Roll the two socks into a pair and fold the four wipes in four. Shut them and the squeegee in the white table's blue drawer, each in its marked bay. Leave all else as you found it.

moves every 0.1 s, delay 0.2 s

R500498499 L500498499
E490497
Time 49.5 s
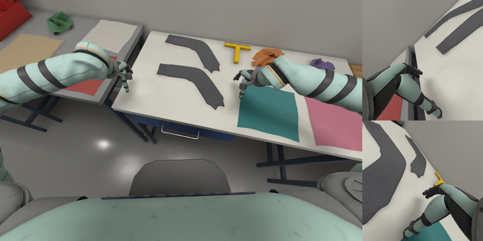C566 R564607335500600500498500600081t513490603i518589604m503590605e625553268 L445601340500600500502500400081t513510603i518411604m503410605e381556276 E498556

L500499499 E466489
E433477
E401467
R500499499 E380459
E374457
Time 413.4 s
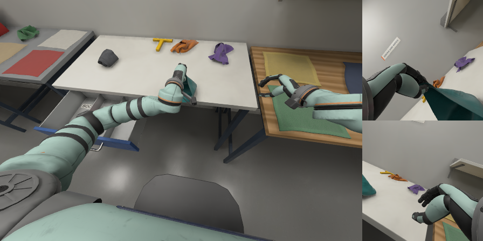C560 R573586332455580540517464592025t512521604i518558605m503558605e632546233 L500587359512572569487570430000t513461602i518455604m504454604e419589298 E510550

R490495511497496513500 L499460505492500501500e513480515
R490496510497498512500 L499459503494500501500e513480514
R490496510498498511500 L499456502495500501500e514479513
R490496509498497512500 L498455502496500501500e515477513
R489497508497497512500 L498454503496499500500e515474513
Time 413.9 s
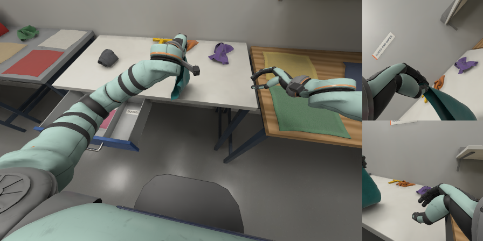C560 R568584339434568531518474595025t512521604i518558605m503558605e630545241 L500565362510582556485557419000t513461602i518455604m504454604e425578307 E510550

R490497508497498511500 L498453502495499500500e516471513
R490498507498498511500 L498451501495500501500
R490498506498498511500 L498451501496500501500
R492498504498498509500 L498460500497500500500
R493498502498499506500 L498472498498500500500
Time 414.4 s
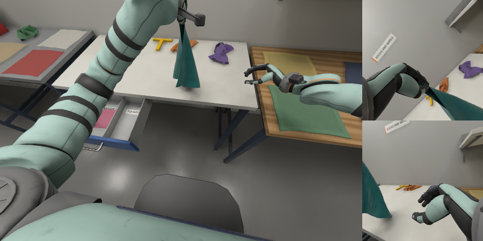C560 R562583344419553524518483597025t512521604i518558605m503558605e627542248 L499540363509587549484549414000t513461602i518455604m504454604e434563313 E510550

L498485498
L498494499
hold
hold
hold
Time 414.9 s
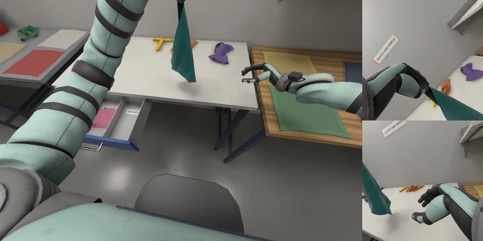C560 R560583345414547522518486597025t512521604i518558605m503558605e625540252 L499530363508588546484547413000t513461602i518455604m504454604e439554315 E510550

hold
hold
R498499498
L498499498
hold
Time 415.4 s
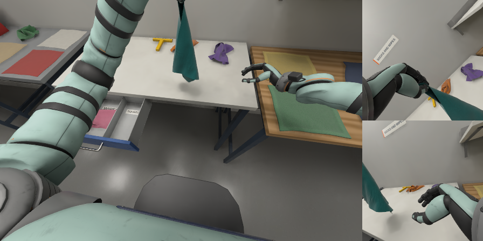C560 R560583345415547522518486597025t512521604i518558605m503558605e625540252 L499530363508588546484547413000t513461602i518455604m504454604e439554315 E510550

R498498499
hold
hold
hold
hold
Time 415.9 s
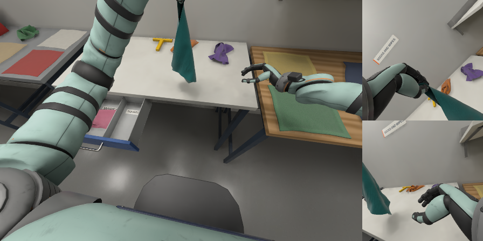C560 R560583345415547522518486597025t512521604i518558605m503558605e625540252 L499530363508588546484547413000t513461602i518455604m504454604e438554315 E510550

hold
hold
hold
hold
hold
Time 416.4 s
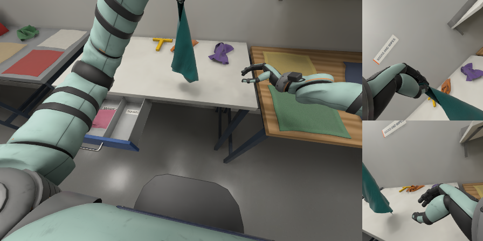C560 R560583345415547522518486597025t512521604i518558605m503558605e625540252 L499530363508588546484547413000t513461602i518455604m504454604e438554315 E510550

hold
hold
hold
hold
hold
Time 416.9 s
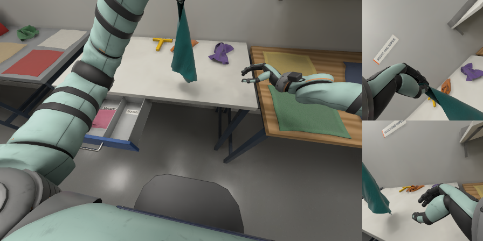C560 R560583345415547522518486597025t512521604i518558605m503558605e625540252 L499530363508588546484547413000t513461602i518455604m504454604e438554315 E510550

hold
hold
hold
hold
hold
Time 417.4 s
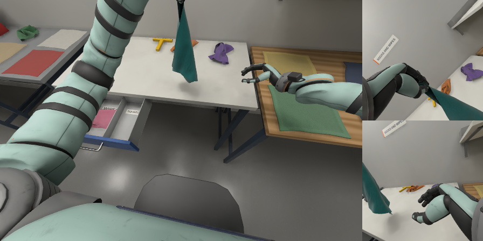C560 R560583345415547522518486597025t512521604i518558605m503558605e625540252 L499530363508588546484547413000t513461602i518455604m504454604e438554315 E510550

hold
hold
hold
hold
hold
hold
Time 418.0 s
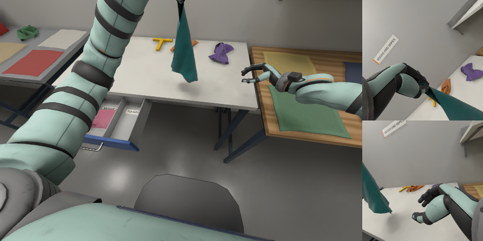C560 R560583345415547522518486597025t512521604i518558605m503558605e625540252 L499530363508588546484547413000t513461602i518455604m504454604e438554315 E510550

hold
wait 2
L500498498500504500500
L500498497500508500500
L499499496500512500500
L500499496500515499500
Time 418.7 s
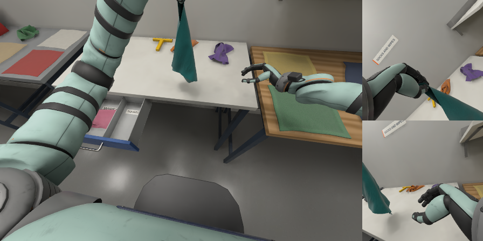C560 R560583345414547522518486597025t512521604i518558605m503558605e625540252 L499530363509588546482547414000t513461602i518455604m504454604e438554315 E510550

L500498496501516499500
L500498496501516499500
L500498496501516499500
L500499496501516499500
L501498497500516499500
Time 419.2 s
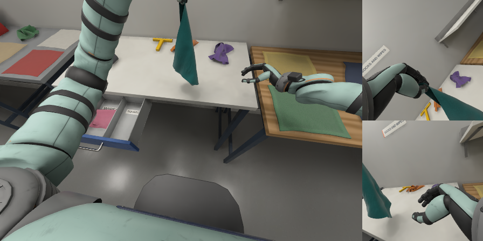C560 R560583345415547522518486597025t512521604i518558605m503558605e625540252 L501530361522588543460548422000t513461602i518455604m504454604e432557314 E510550

L501498497500517500500i499509497
L501499497501517500500
L501499497501516499500t502490495
L501499497500516499500i499509496m500504498
L501499497500516500500t502489495
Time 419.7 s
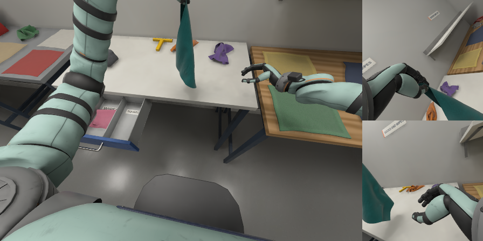C560 R560583345415547522518486597025t512521604i518558605m503558605e625540252 L502530360535587535438549439000t513461602i518455604m504454604e429560313 E510550

L502499497500516500500
L502498497500516499500
L501498497500516499500
L501498497500516500500
L502499497500516500500
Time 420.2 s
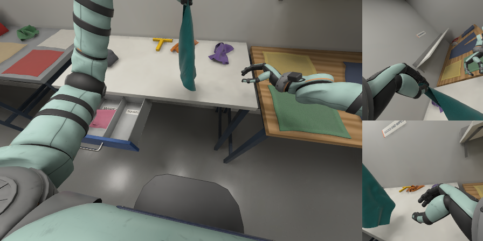C560 R560583345415547522518486597025t512521604i518558605m503558605e625540252 L504530359545587522423550461000t512461602i517456604m504454604e430561313 E510550

L502499497501516500500
L502498498500516500500
L501498498500516500500
L502498498500516500500
L502499498500516500500
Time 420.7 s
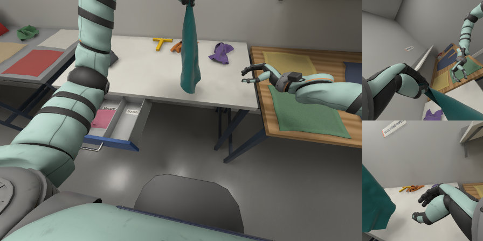C560 R560583345415547522518486597025t512521604i518558605m503558605e625540252 L505530357549587508415550486000t512461602i517456604m504454604e433557314 E510550

L502499497500516500500
L502498497500516500500m500505498
L502498498500516500500
L502499498501515500500
L502499498501511500500
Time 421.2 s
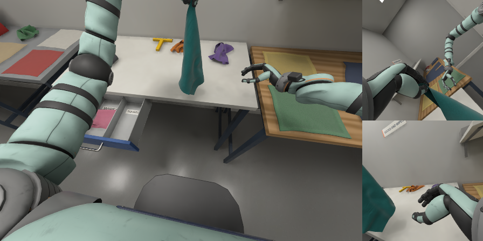C560 R560583345415547522518486597025t512521604i518558605m503558605e625540252 L507530356550586492415550513000t512461602i517456604m504454604e440550316 E510550

L501498497500508500500
hold
hold
hold
hold
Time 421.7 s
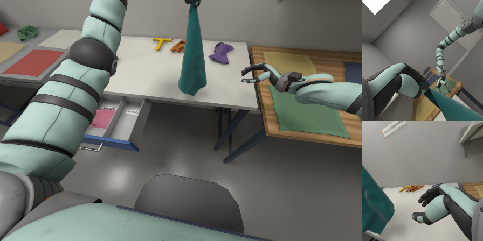C560 R560583345415547522518486597025t512521604i518558605m503558605e625540252 L508530355547586483419550530000t511461602i517456604m504454604e445543316 E510550

hold
L499499499500501500500
hold
hold
hold
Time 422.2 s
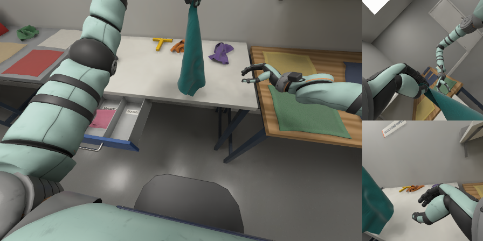C560 R560583345415547522518486597025t512521604i518558605m503558605e625540252 L508530356547586483419550530000t511461602i517456604m504454604e446542316 E510550

hold
hold
hold
hold
hold
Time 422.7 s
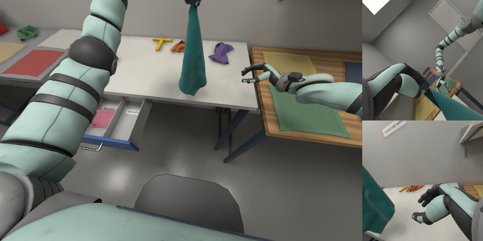C560 R560583345415547522518486597025t512521604i518558605m503558605e625540252 L508530356547586482419550530000t511461602i517456604m504454604e446542316 E510550

hold
hold
hold
hold
hold
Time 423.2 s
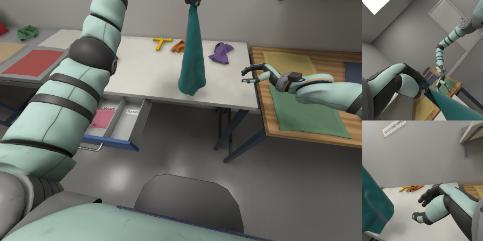C560 R560583345415547522518486597025t512521604i518558605m503558605e625540252 L508530356547586482419550530000t511461602i517456604m504454604e446542316 E510550

hold
hold
R498499499500499501500t500498500i500501500m500501500
R498500500501499502500t500497500i500502500m500502500
R497502501500500502500t500496500i500504500m500504500
R496503502500500503500t501498500i500502500m500502500
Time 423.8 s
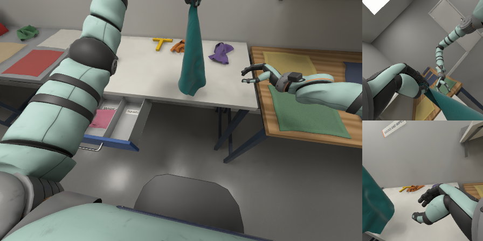C560 R560583345414546522517486598026t512520604i518559605m503559605e625540252 L508530356547586482419550530000t511461602i517456604m504454604e446542316 E510550

R495503502500500503500t501495500i500505500m500505500
R494503502500500503500t500498500i500502500m500502500
R493503502500500503500t500494500i500505500m500505500
R492502503500500503500t500498500i500502500m500502500
R491502503500500503500t500494500i499506500m500506500
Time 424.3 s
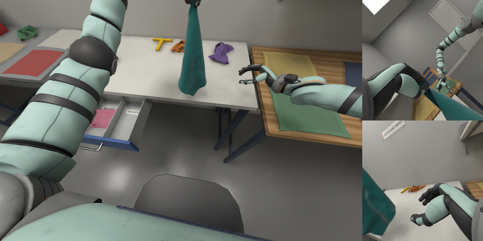C560 R558585346412541521518487598036t513515604i518564605m503564605e624543254 L508530356547586482419550530000t511461602i517456604m504454604e446542316 E510550

R490503502500499503500t500498500i499502500m500502500
R489503503501499503500t500493500i500506500m500506500
R488502503501500503500t500498500i500501500m500502500
R488503502500500503500t500493500i500506500m500506500
R487503502500500504500t500498500i500502500m500502500
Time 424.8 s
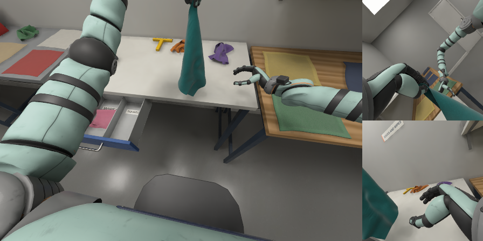C560 R553587349409536520517488598047t513510605i517569605m503569605e622548258 L508530356547586483419550530000t511461602i517456604m504454604e446542316 E510550

R487502502500500504500t500493500i500507500m501506500
R487502502500500503500t500497500i500502500m501502500
R486503503500500503500t500493500i500506500m500506500
R485503503500500503500t500497500i500503500m500503500
R484503502500499503500t500494500i500506500m500507500
